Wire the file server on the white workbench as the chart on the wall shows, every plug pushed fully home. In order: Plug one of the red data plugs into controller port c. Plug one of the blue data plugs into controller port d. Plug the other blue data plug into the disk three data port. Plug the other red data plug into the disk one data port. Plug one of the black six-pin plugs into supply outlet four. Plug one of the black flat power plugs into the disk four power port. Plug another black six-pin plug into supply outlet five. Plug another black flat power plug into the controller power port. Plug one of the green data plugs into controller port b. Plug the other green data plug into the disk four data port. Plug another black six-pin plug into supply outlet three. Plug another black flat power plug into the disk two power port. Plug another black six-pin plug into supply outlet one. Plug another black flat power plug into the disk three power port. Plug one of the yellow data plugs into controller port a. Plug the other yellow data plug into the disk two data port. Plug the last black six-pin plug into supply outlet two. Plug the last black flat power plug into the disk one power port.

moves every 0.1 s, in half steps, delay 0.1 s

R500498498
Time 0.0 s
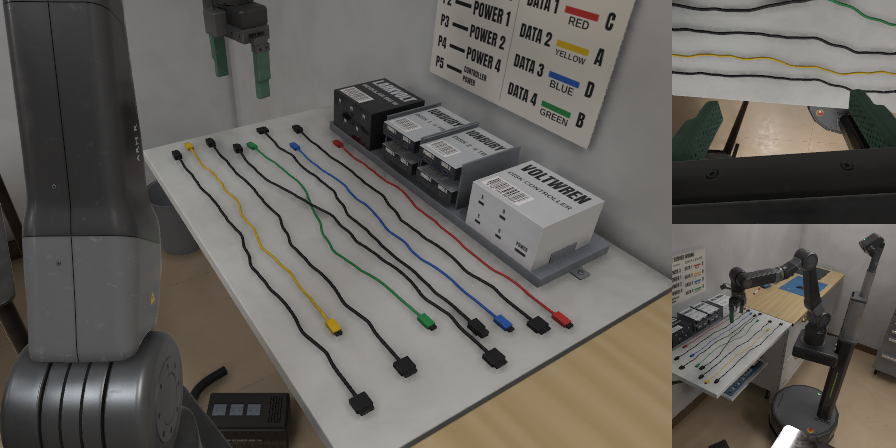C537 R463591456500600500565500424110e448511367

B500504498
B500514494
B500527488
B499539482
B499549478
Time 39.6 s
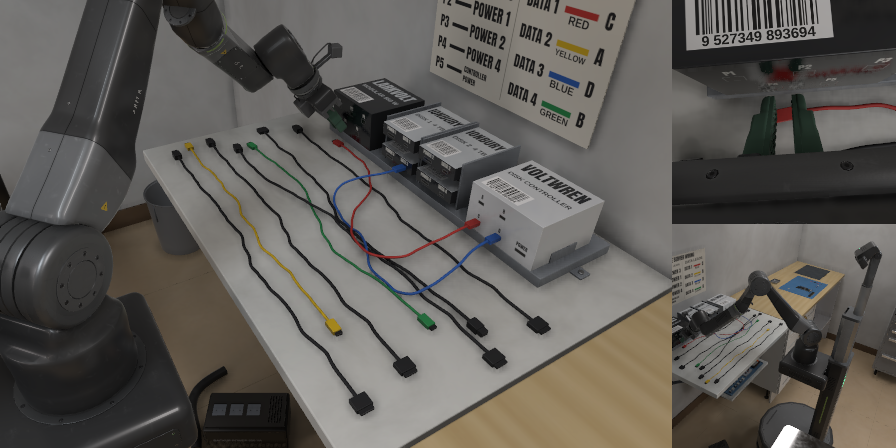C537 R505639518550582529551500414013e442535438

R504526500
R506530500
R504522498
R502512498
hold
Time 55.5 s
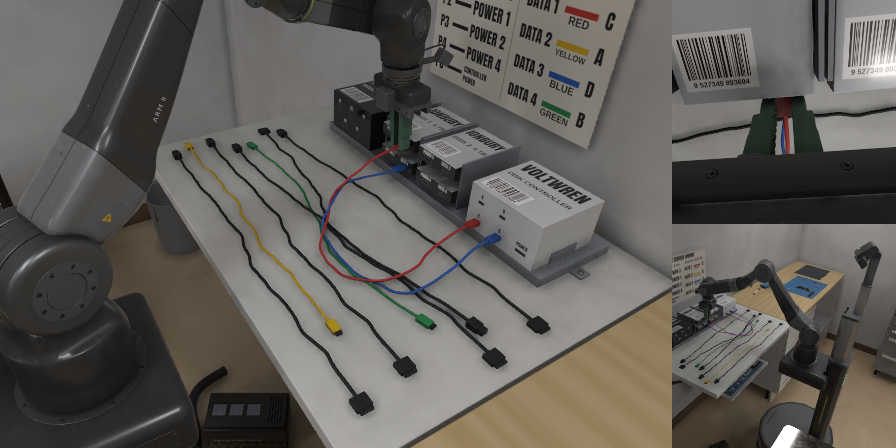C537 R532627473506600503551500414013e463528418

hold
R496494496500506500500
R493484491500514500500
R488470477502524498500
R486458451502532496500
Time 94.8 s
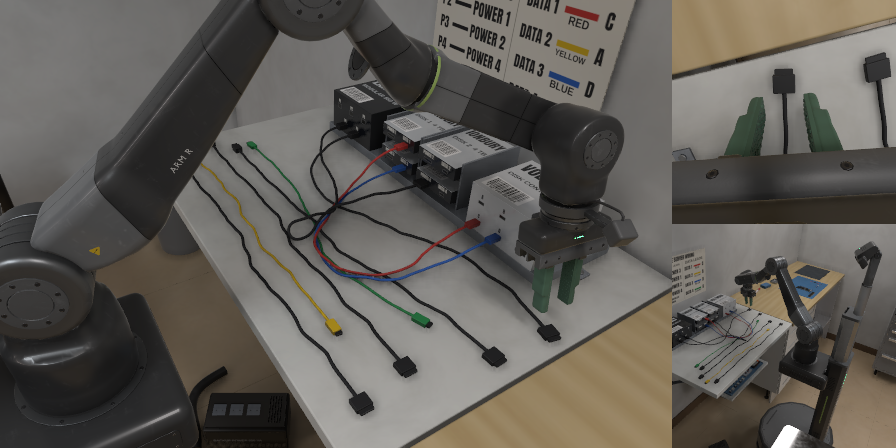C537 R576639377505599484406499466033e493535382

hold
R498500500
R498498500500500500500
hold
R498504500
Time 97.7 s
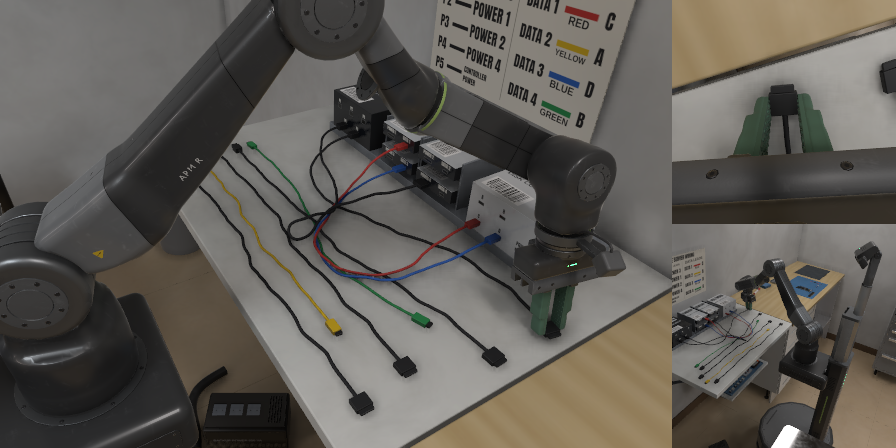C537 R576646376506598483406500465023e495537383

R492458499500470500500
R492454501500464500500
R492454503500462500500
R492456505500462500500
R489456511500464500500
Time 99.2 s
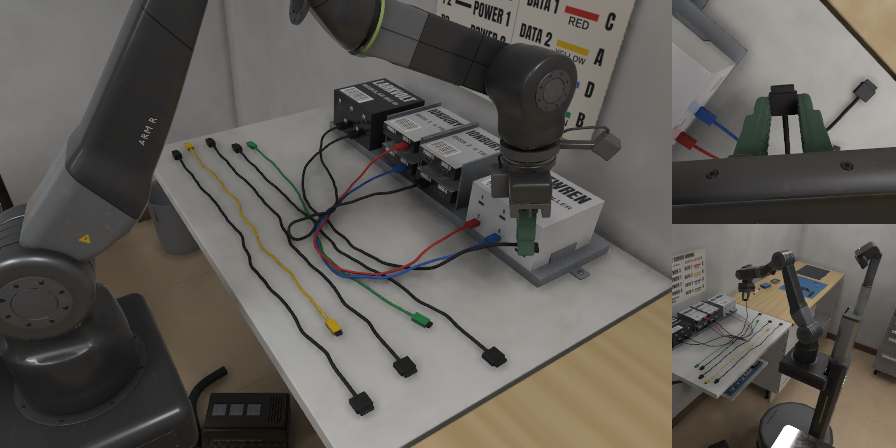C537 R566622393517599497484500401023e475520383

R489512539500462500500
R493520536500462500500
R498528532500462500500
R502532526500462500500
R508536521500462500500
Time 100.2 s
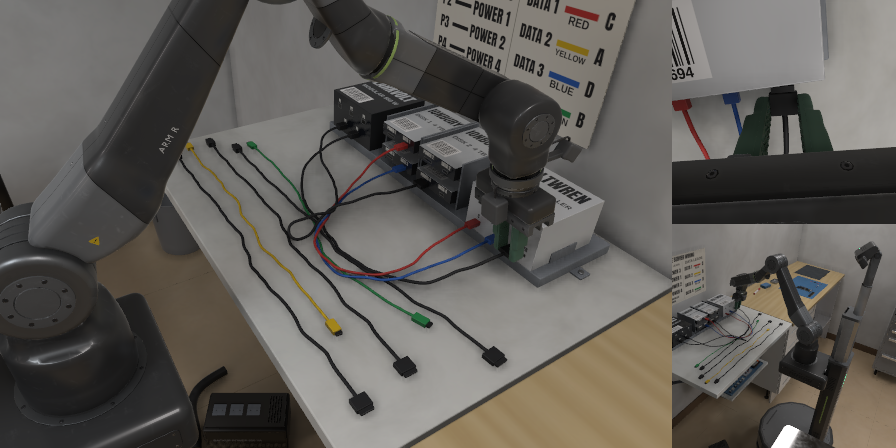C537 R568639406514599508550500413023e484528389

R502508502500496498500
R500502500
hold
R498500500
hold
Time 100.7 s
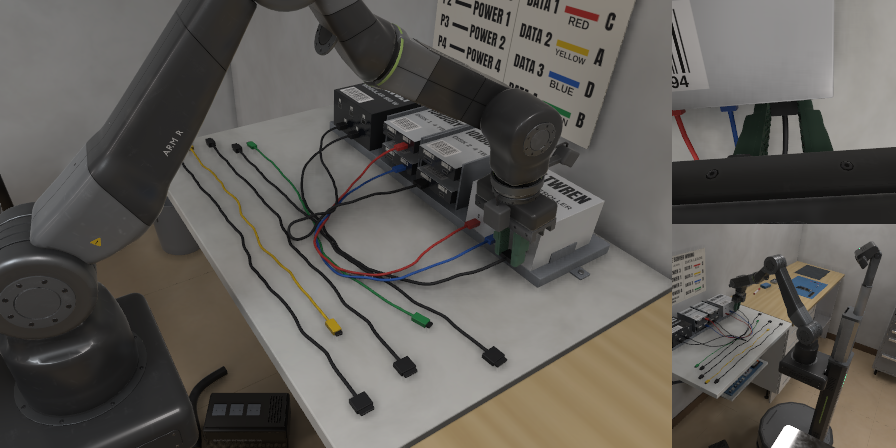C537 R569640406515599508551499414023e485529389

R498498500
R502498502
R504498502
R506498504
R506498504
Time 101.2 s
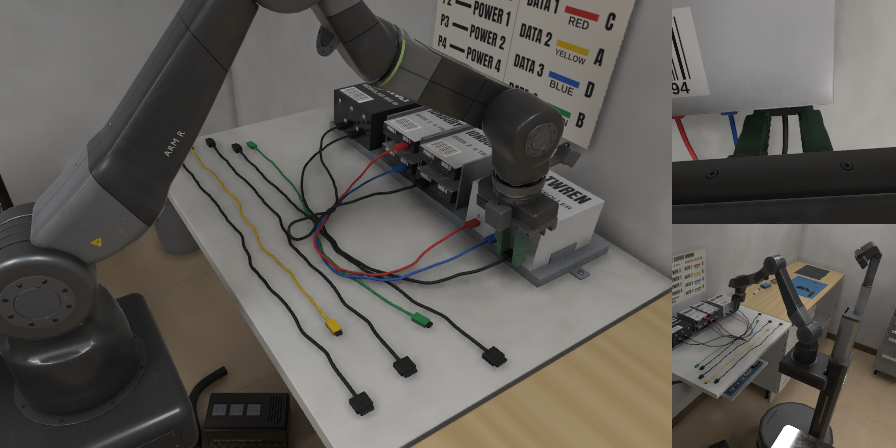C537 R570640407515599508551499414023e485530390

R508498507
R513498509
R517498511
R519498512
hold
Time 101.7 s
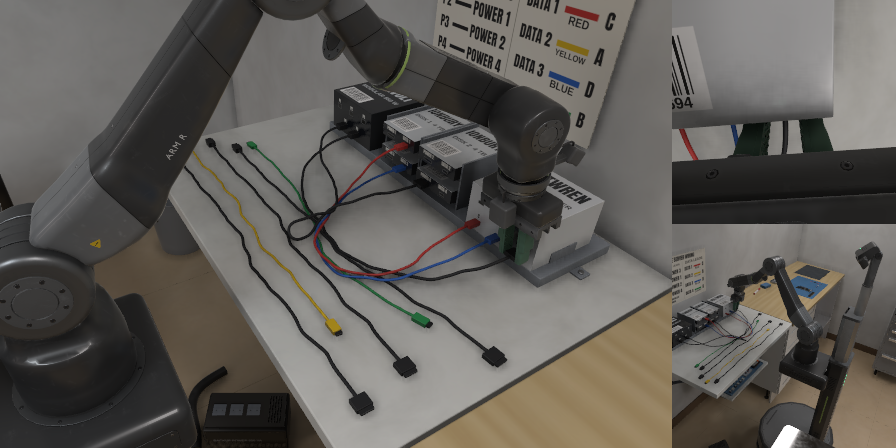C537 R571640408513599507551500414023e487532391

hold
R506498504
R500498500
R498498500
R496498500
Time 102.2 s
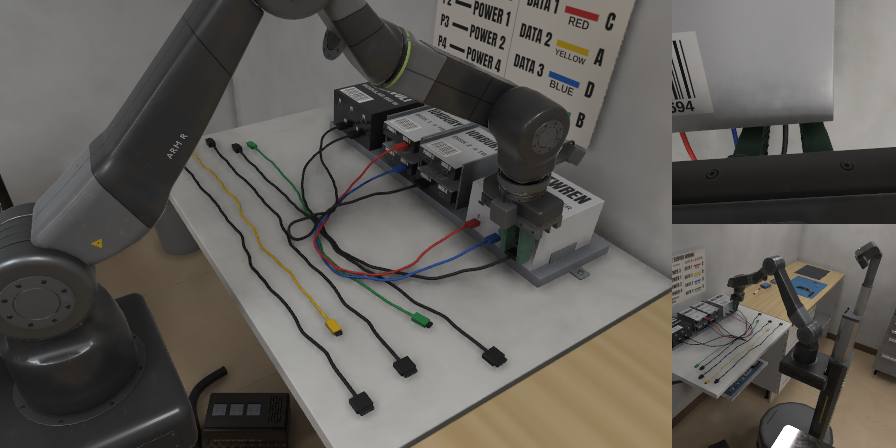C537 R571640408515599508551499414023e487531390

R496498500
hold
hold
R496498500500498500510
R496498500500498500509
hold
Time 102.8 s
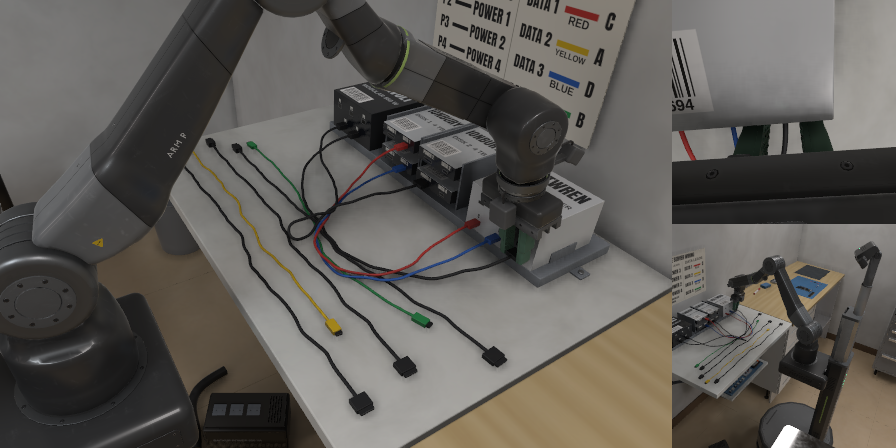C537 R571640408515598508552499414023e486530390

hold
R496494498
R496488498
R492474495500506500500
R488458493500514500500
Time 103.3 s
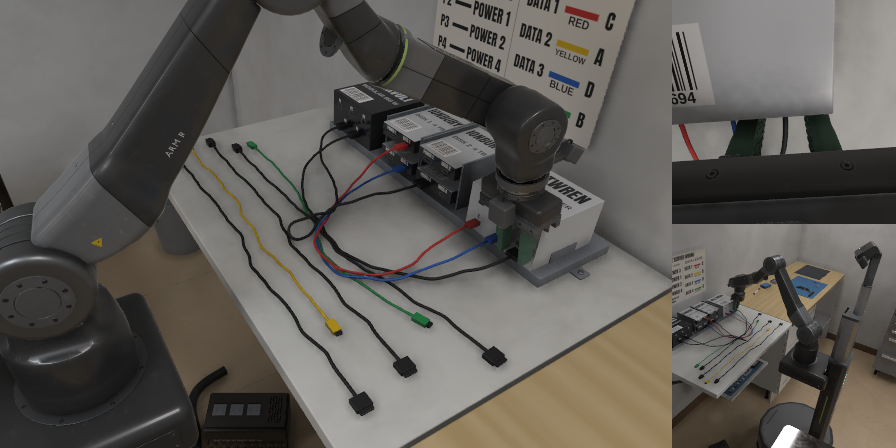C537 R570638407515599508551499414032e485529389

R483446491500524500500
R477444488500532500500
R469446484500534500500
R462452477500534500500
R456464473500534500500
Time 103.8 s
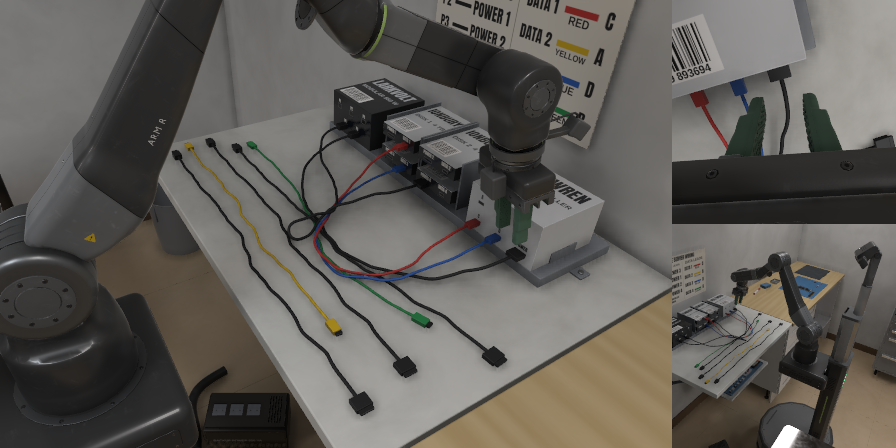C537 R565624404517598504527500404032e474520386

R450478468500536500500
R446492466500536500491
R444504466500534500500
R446512466500534500500
R446518466500536500500
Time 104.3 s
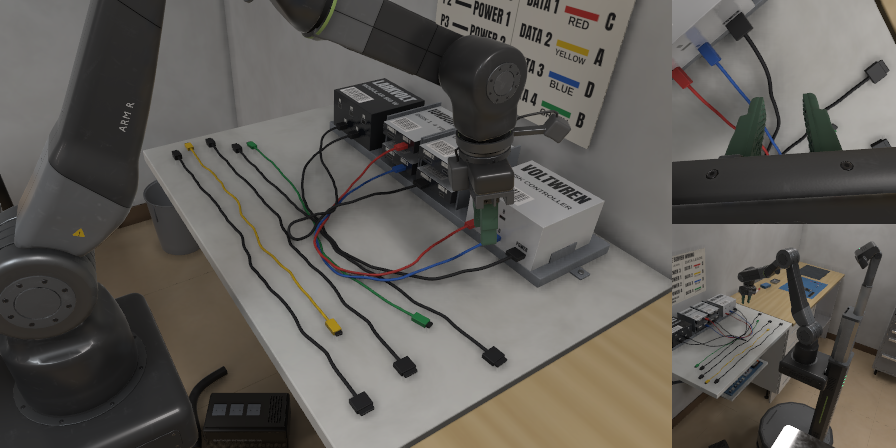C537 R551622395518598499494500400032e464513382

R448526468500536502500
R452532470500534502500
R454536470500534500500
R456540473500534500500
R462542477500536500500
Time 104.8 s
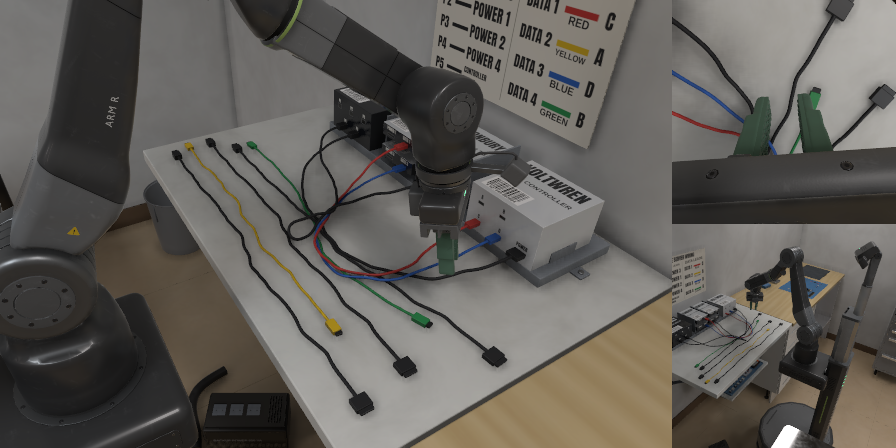C537 R538630386516599493461500408023e461511380

R467544479498536500500
R475536484500532500500
R485524491500524500500
R490512495500516500500
hold
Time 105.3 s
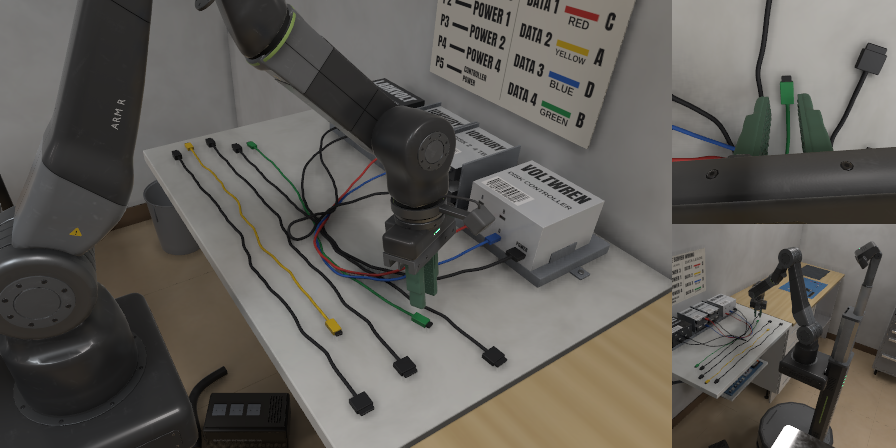C537 R532640382513599489436500423023e464513381

hold
hold
R498510500
R498522500
R498532498
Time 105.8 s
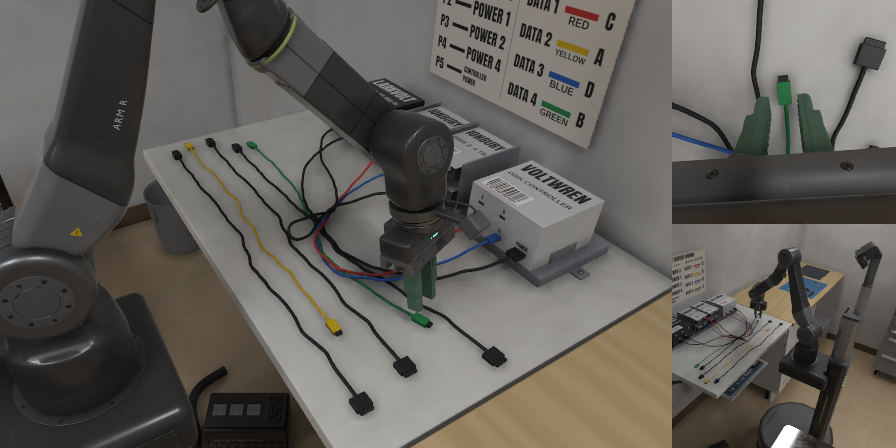C537 R531642382513599489435500424023e466514382

R498534498
R498526500
R498514500
R498506500
hold
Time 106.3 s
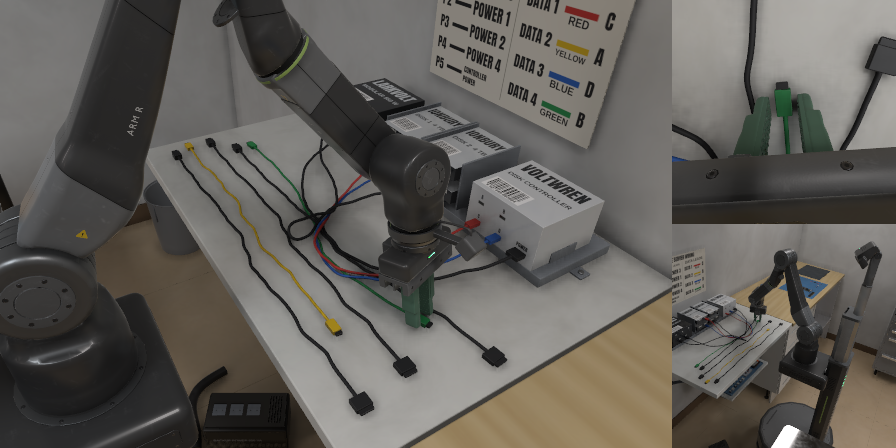C537 R531649382513599489435500424023e470517384

hold
R498498500500500498477
hold
hold
hold
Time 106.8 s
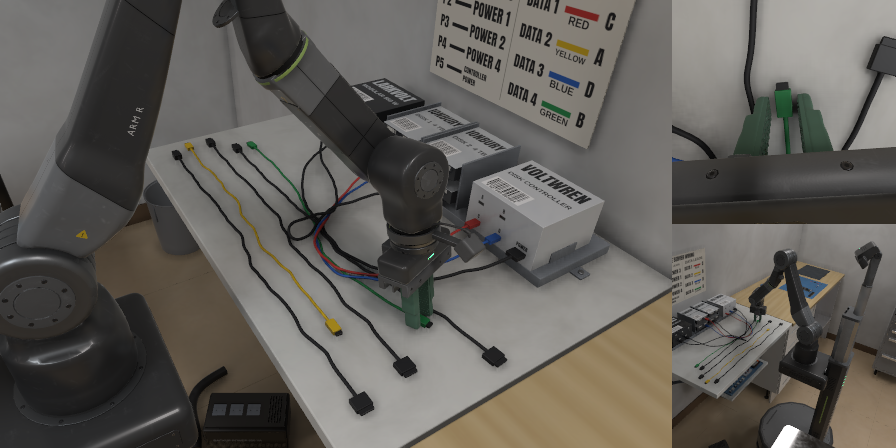C537 R531649382514598489435500424023e470516384

hold
hold
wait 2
R496492502
R496482504500498500500
R493468508500490500500
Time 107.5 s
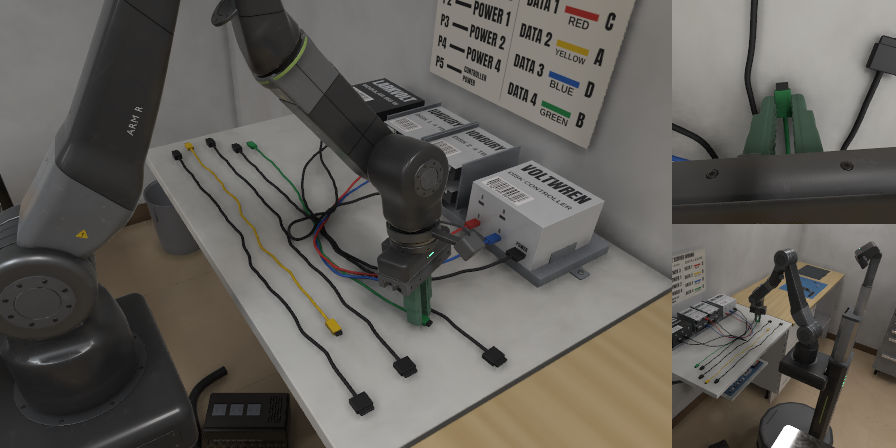C537 R531647382514598489436500423013e468516383

R493456512500482500500
R493446515500474500500
R496444520500468500500
R502444524500464500500
R508448529500464500500
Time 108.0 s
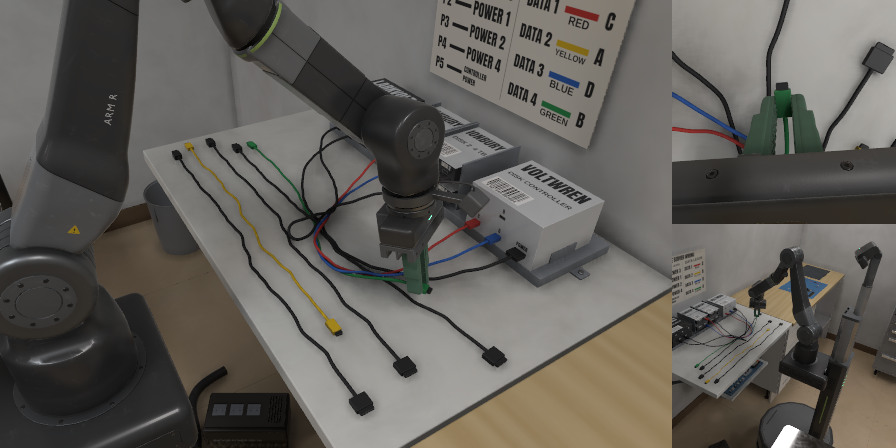C537 R530633387516598493458500409013e458510381

R516452531500466502500
R523458536500466500500
R531466539500466500500
R537474539500466500500
R541482539502464500500
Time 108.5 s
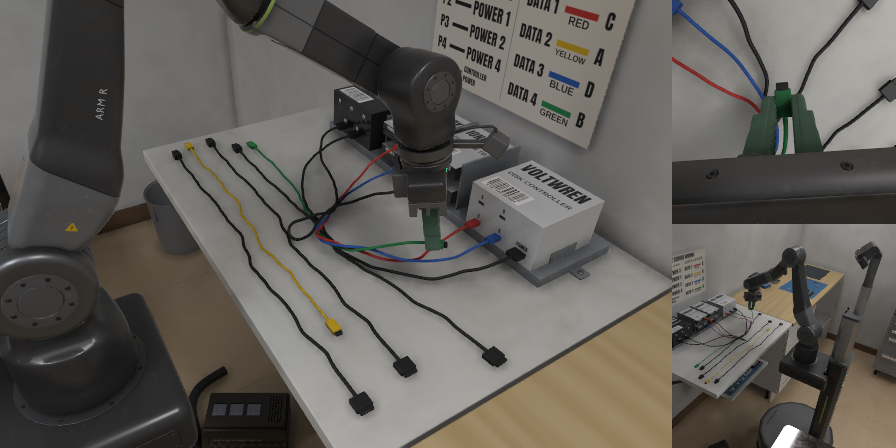C537 R538623397517598498490500401013e456509382

R543488539502464500500
R545492538500466500500
R545496538500466500500
R545502538500466498500
R543508535502466498500
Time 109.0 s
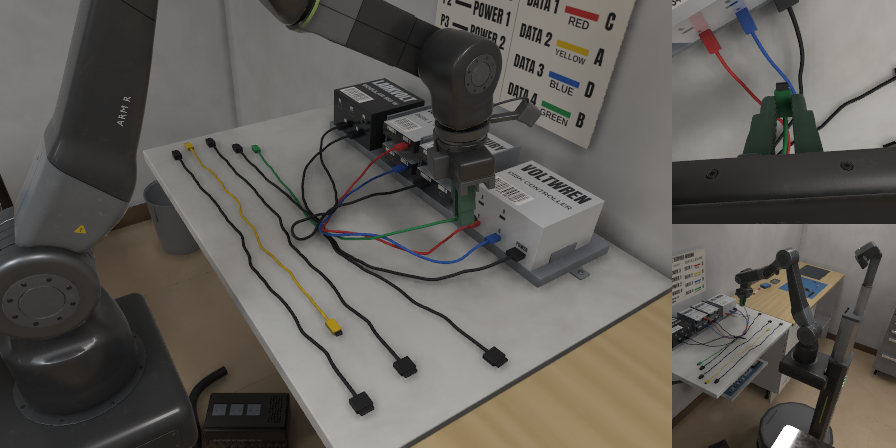C537 R551622408517599504523500403013e465514386

R544516533502464500500
R540524529500466500500
R532530523500472498500
R525528516500480498500
R515518509500488500500
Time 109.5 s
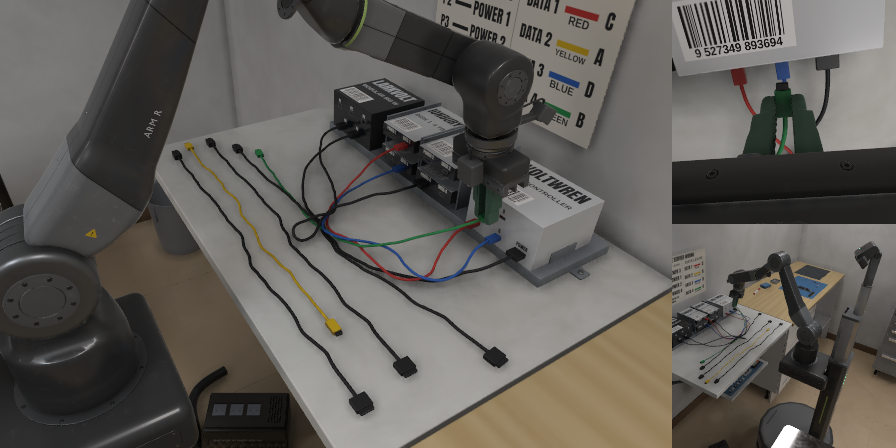C537 R561629415515599509549500413013e475522391

R508512505
R502504502502500498500
hold
hold
hold
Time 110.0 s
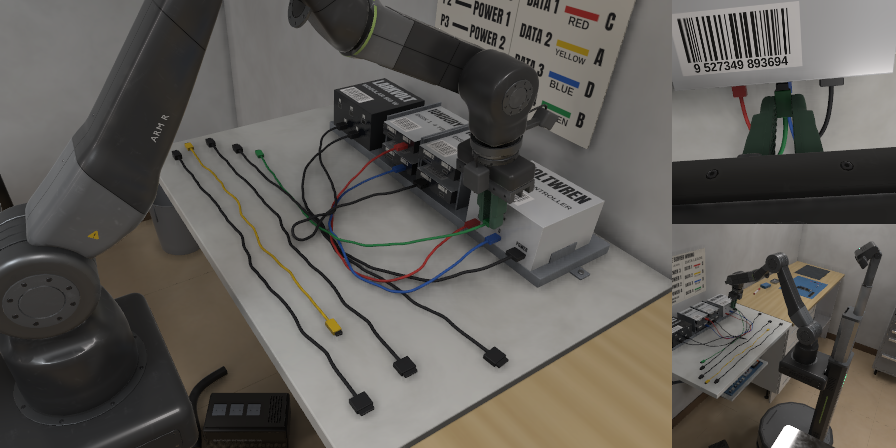C537 R562630416515598510551501414013e477523392

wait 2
R502500500
R504500502
R506498502
R506498504498500500500
R510500507
R513498509
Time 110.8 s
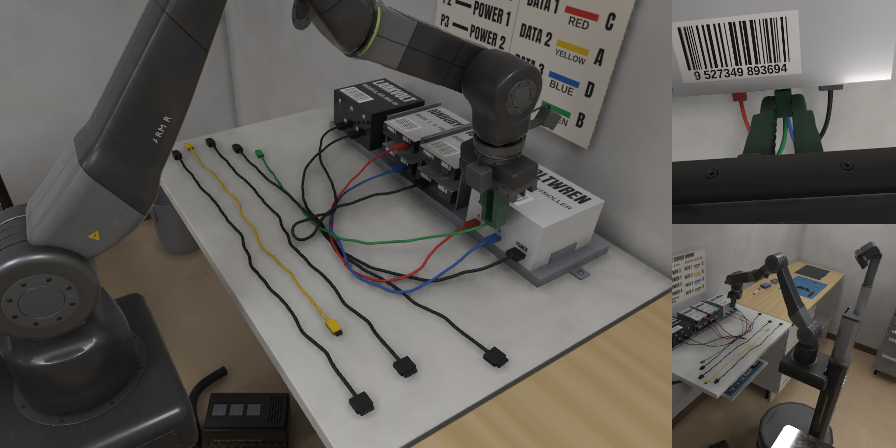C537 R564630417514599509551500414013e478525393

R517498509
R519500512
hold
R512500507
R506500504
